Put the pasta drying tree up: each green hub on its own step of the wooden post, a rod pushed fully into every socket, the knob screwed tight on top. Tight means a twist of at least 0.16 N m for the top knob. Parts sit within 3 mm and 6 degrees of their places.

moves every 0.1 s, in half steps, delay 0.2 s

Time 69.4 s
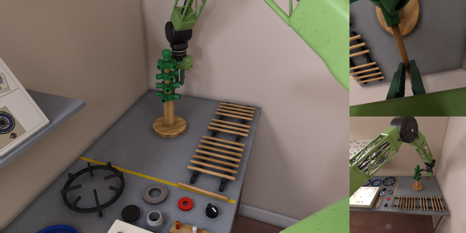C533 R501636526500600500407500537021e535491451

R500474497
R504464491500508500500
R514466483500520500500
R529472474500534500500
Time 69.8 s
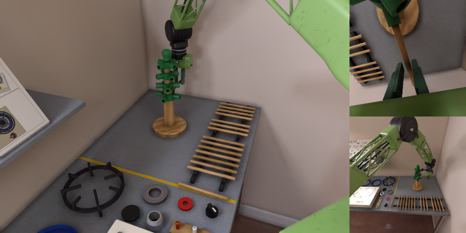C533 R501632525500600500407500538020e536487450

R543476460500546500500
R554488448500554500500
R562514441499556502500
R563536439497554500500
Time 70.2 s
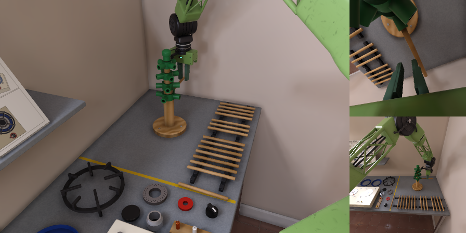C533 R509627518500600501422500563020e541477446

R565548440498550499500
R565552440500550500500
R563552442500552500500
R562550444498552499500
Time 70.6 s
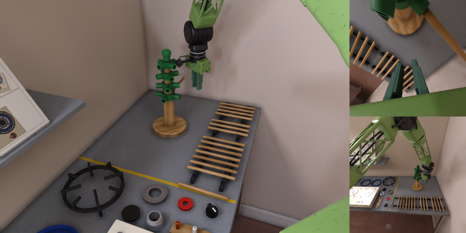C533 R523635504500600500454500589020e547474447

R562546444498554499500
R562544444500554500500
R559544444500556500500
R556548446498554499500
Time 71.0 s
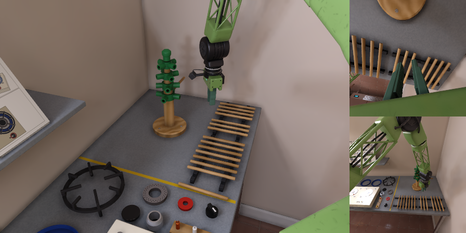C533 R538646492500600500495500600020e553476450

R548552453500546500500
R536552467500534500500
R519546484498518499500
R505532496500506500500
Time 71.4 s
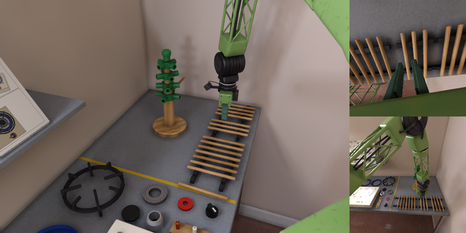C533 R549657481500600500532500595020e557482455

R501514498
hold
hold
hold
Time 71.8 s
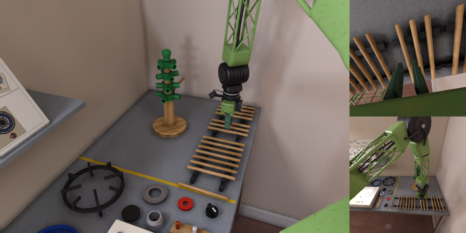C533 R551663480500600501537500593020e557486457

R499516502498500499500
R497530500
R497536500
R500532500
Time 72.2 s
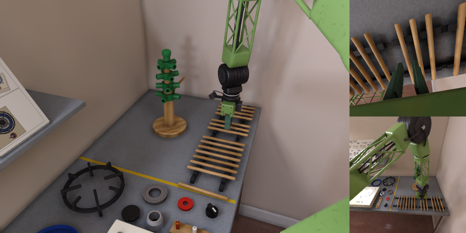C533 R550666480501600500537500593020e556489459

R503528500
R500522500
R500512500
hold
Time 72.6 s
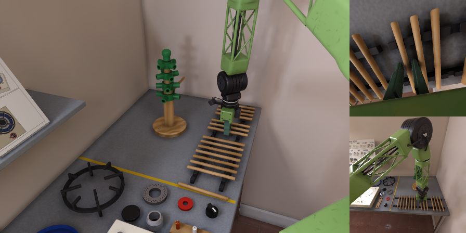C533 R551672480500600500537500593020e556495461

hold
hold
R500500500500500500479
hold
hold
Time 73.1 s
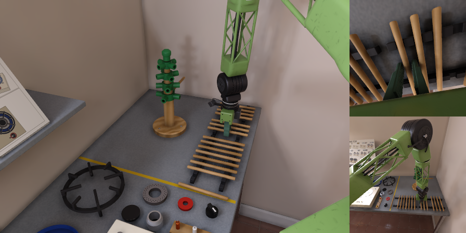C533 R551673480500600500537500593020e556495462

hold
hold
hold
R500486500
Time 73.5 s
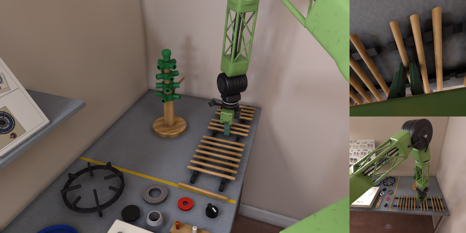C533 R551673480500600500537500593010e556495462

R500460500
R488434499
R468416500
R448408500500498500500
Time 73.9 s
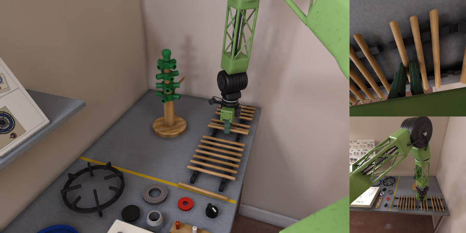C533 R550667480500600500537500593010e556488458

R431404500
R420412502497498500500
R417424507
R427446512500498500500
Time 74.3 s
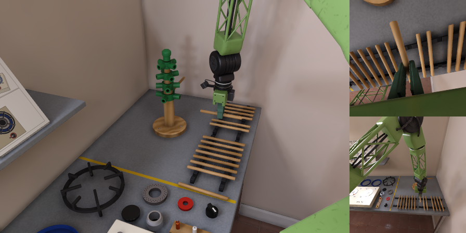C533 R538646480500600500536500593010e548471445

R446472513
R467492511
R487500505
hold
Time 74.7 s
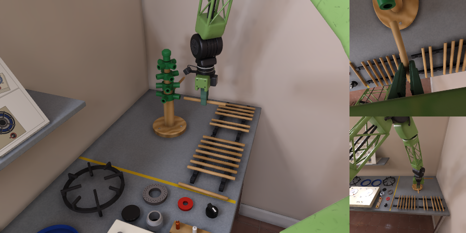C533 R523636482501600500535500594010e542467440

hold
hold
R500500500
hold
hold
